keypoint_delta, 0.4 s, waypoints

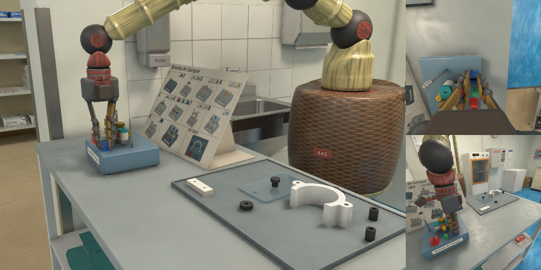R -281 314 1031, 0 100 0, -86 0 -52, 17. Camera 401, 0 28 96, 100 0 0

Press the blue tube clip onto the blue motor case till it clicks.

R499498499492500496509500506
